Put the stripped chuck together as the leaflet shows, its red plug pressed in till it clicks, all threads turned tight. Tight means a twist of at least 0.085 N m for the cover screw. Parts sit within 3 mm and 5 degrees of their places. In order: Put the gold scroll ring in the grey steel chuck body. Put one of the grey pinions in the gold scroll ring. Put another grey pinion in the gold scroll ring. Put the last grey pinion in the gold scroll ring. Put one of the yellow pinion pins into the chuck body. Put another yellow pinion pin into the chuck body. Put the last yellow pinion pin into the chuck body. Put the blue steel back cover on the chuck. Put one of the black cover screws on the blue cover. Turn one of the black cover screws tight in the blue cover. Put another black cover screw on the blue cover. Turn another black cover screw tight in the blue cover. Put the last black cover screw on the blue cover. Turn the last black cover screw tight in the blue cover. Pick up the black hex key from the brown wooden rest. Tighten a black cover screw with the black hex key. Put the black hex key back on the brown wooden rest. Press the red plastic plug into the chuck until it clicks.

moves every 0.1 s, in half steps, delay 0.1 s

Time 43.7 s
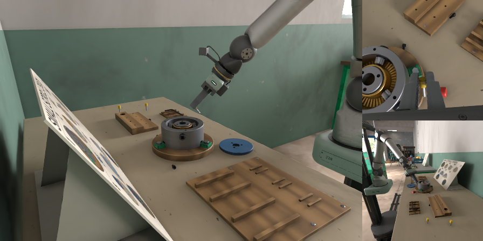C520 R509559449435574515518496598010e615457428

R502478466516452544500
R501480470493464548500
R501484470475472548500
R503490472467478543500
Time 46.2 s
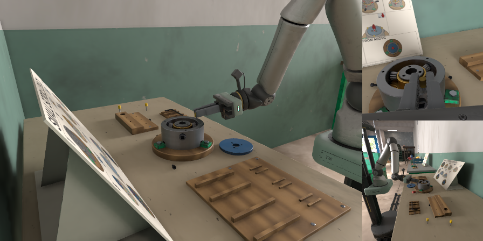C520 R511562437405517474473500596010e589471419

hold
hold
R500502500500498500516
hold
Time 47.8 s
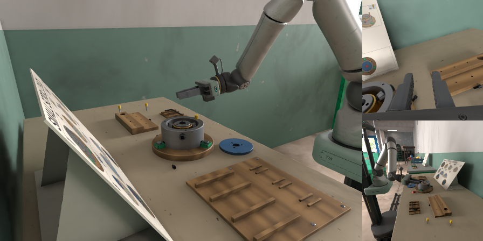C520 R495554464405520475477510597026e584473431

R454508592532530479500e492508483
R459508584537534476500e491512469
R462508580541536476500
R464510577541536476500
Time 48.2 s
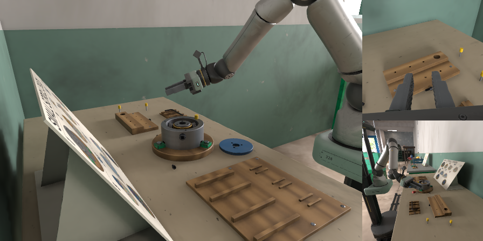C520 R484555485407537500497491600026e580476429

R466510579541536476500
R465510583541536474500
R463512583539534472500
R461516582536532467500
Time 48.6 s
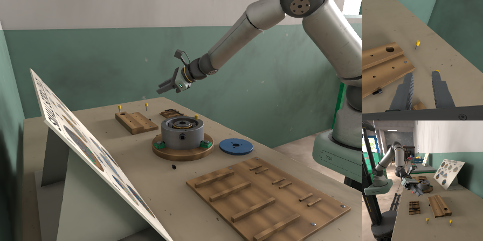C520 R476557503420547537518460590026e573484421

R464522579528528465500
R476520554507514475500
R488510523486502484500
R493504505477496488500e543464633
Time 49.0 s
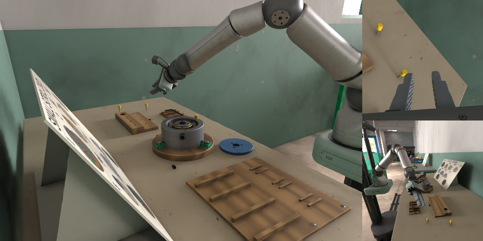C520 R469562519440555559521441577026e568488436

R491502505477494490500
R490510501473492489500
R492512503463490488500e530516618
R492514501453488487500e522532613
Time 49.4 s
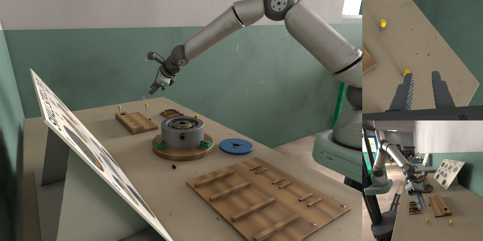C520 R467563520444569546514454587026e576484463

R488516497447486488500e513550604
R488518495447484490500
R488522497458488494500
R488528497474492495500
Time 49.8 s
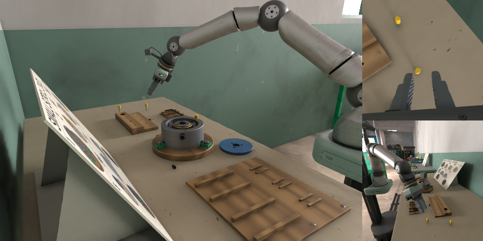C520 R465566520449585512502488599026e578494485

R490524495488496499500
hold
R498502498498500500500
hold
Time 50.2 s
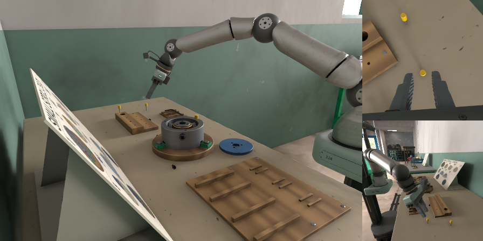C520 R463570520450586499499500600026e576501491

hold
R488516501502500500500
R476534502
R480542500
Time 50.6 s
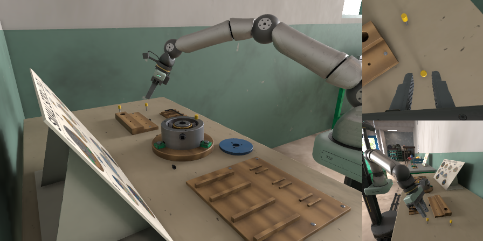C520 R462571520450587499499500600026e575503490

R494534501
R500518502
hold
hold
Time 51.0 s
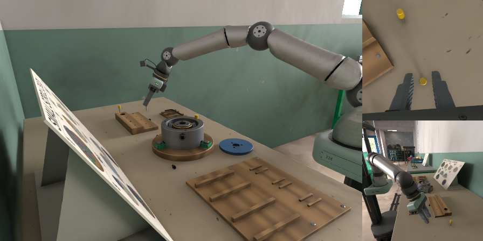C520 R460578520450587499498500600026e572508491

R500502500500500500474
hold
hold
hold
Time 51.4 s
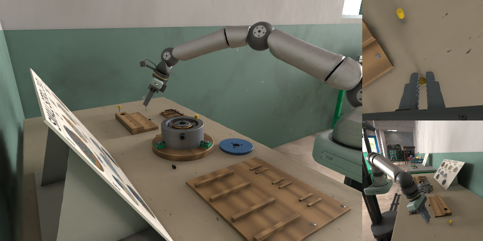C520 R460578520450587499498500600010e572508491

R502496500
R502478496
R504456484
R513446453
R522446422
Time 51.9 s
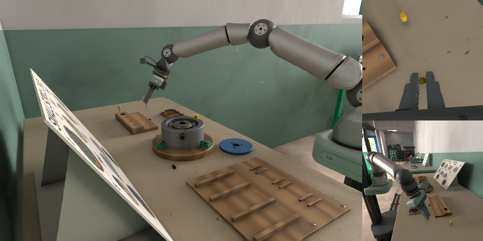C520 R460574519450587499498500600010e573505490

R531450399
R534460385
R537464377
R537468377
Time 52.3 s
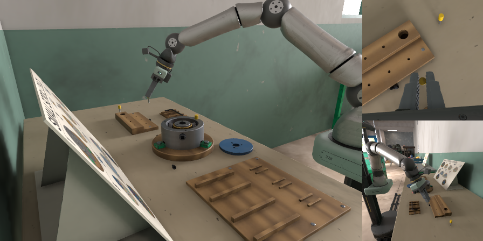C520 R466563498450586500499499600010e581487479

R537470379
R535472377e532452439
R535476375
R537478377
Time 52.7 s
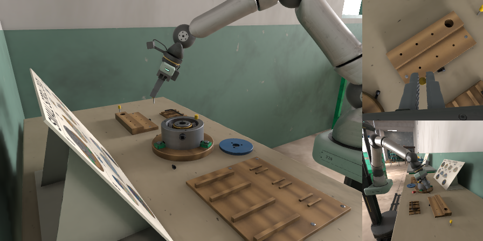C520 R475556471450586500499500600010e589473465

R536482381
R534488389
R526500404
R522512426
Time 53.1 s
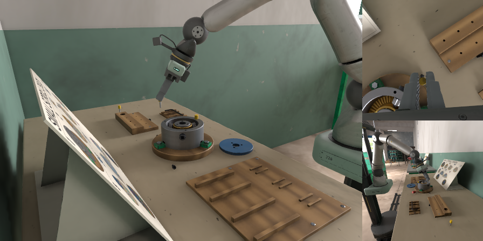C520 R483552444450586500499500600010e595466451

R514526457
R506530481
R501520494
R498506498
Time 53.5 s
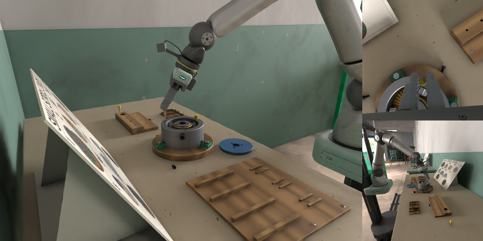C520 R486557433450587500498500600010e595465445

hold
hold
R502502500500500498500
R502504502
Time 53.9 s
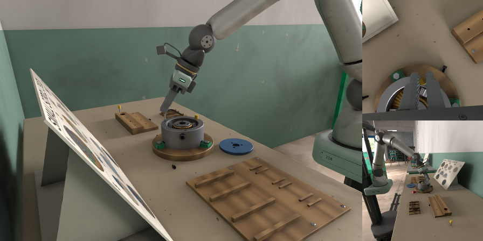C520 R486558433450587499498500600010e595465445

R500506502
R500508500
R500510500
R500510500
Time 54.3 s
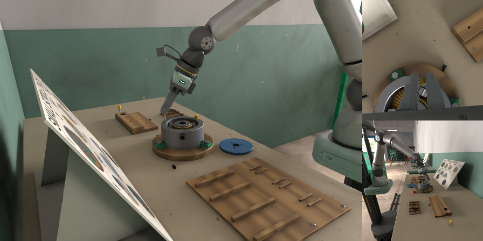C520 R486559433451587500498500600010e594466445

hold
hold
hold
R500508500
R500516500
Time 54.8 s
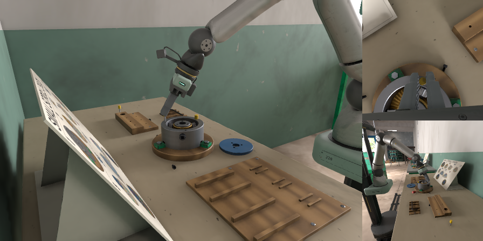C520 R486561433451587499498500600010e594466445

R500520500
R502520500
hold
R500504500
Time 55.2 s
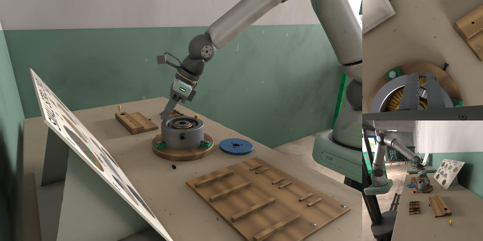C520 R486565433451587500498500600010e592467445

hold
hold
R500502500500500500516
hold
hold
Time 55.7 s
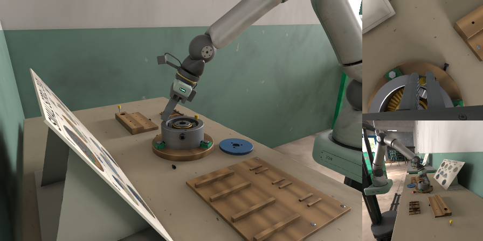C520 R487565433450587499498500600023e592467445

hold
R498488502
R497468506
R487458525500504504500
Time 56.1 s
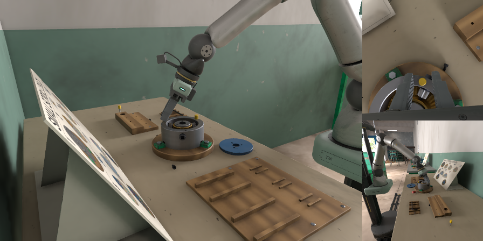C520 R486563434451587499498500600026e592467445

R468464557501508508500
R451476583503510512500
R443490601503510514500e476518538
R438500610503510514500e467528545
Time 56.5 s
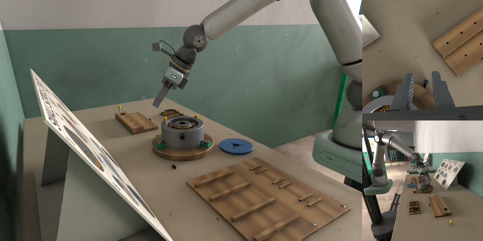C520 R478556447445583504504499600026e593467448

R436504614503510512500e463534544
R438508610503510512500e463538546
R438510610503510512500
R436512610503508514500
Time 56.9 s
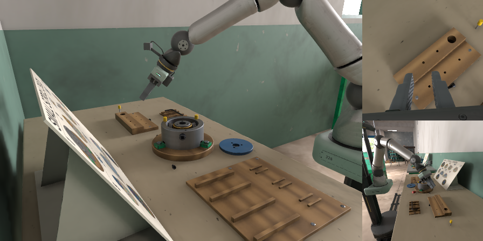C520 R466557469438578509511498599026e585474459

R437514606501508514500
R439516606501510514500
R437520602503510514500
R440522590503508514500
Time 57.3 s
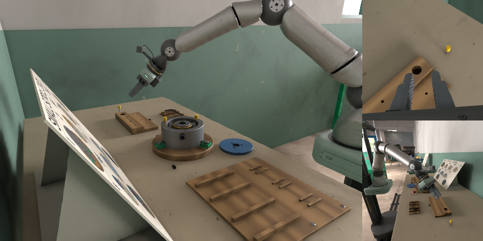C520 R450561496431571515519498598026e575487470

R446526575501508514500
R456530552501506510500
R467534529501502506500
R479528512500500504500
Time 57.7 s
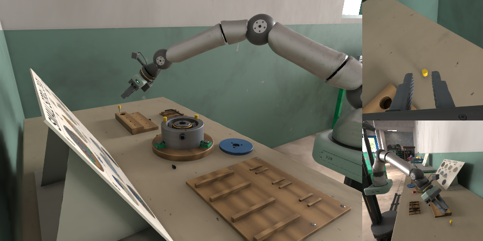C520 R439567511427565519524499597026e567502477

hold
R498500500
hold
hold
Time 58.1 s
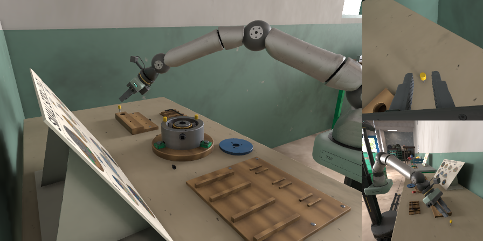C520 R437569512426564518524500597026e565507478

hold
R488510503
R475520505
R473528505
R479528504
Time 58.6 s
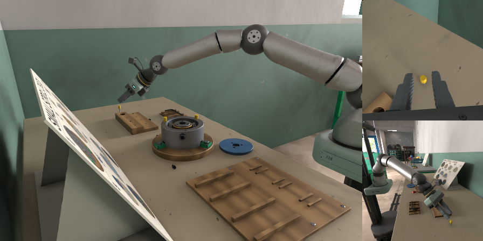C520 R435571512426564518524500597026e563512478

R490528501
R496524500
R500512500
hold
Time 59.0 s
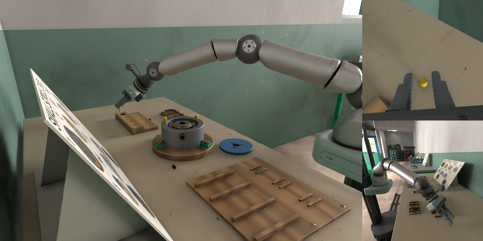C520 R432578513426564518524500597026e560518478

hold
R500500500500500500474
R500500500
hold
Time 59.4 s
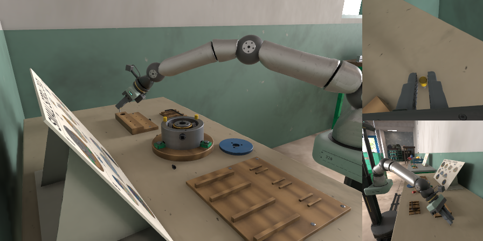C520 R432578513426564518524500597010e560519478

hold
R500496500
R502478498
R507458491
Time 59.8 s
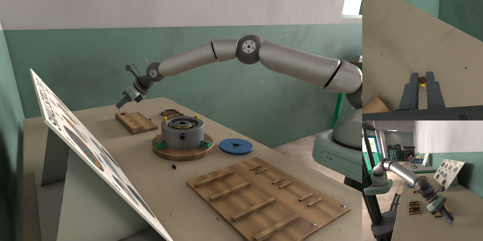C520 R432577513426564518524500597010e560518478

R521446470500496500500
R534440447500492498500
R550440429500490498500
R559446416500488498500
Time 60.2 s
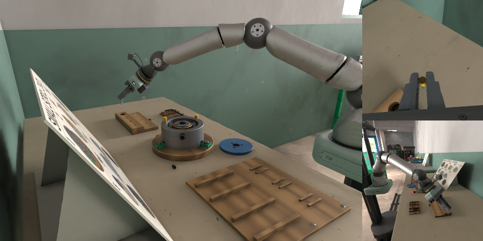C520 R437565504425564516520500598010e565505476

R564454408500486498500
R566460402498488496500
R567466400498488498500
R569470401500488498500
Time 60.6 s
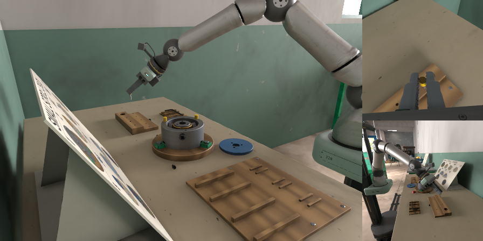C520 R452555484425565509511500599010e578484469

R569478401500490498500
R569482399498490498500
R569484399498490500500
R569486399500490500500
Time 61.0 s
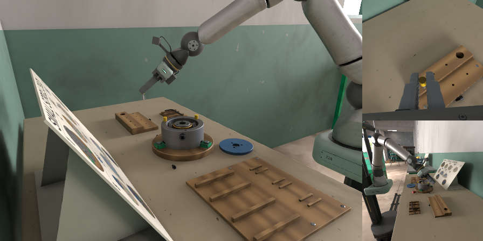C520 R468550462425566503503500600010e590470459

R569492399500490500500
R571496399500490500500
R571500399500488500500
R569504399500488500500
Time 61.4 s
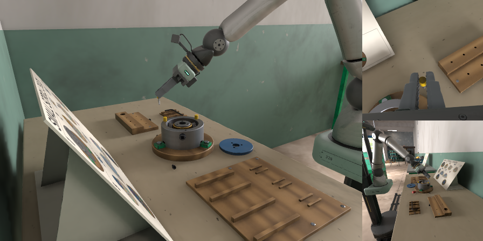C520 R484548440424565497495500600010e602461446

R564510406500488500500
R557516413500488500500
R547522431500488500500
R538528446500490502500
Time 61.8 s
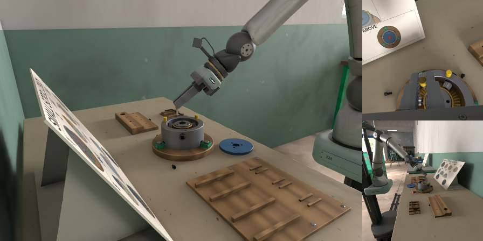C520 R497551420425565490486500599010e612457435

R521532468
R508532485
R502520496
hold
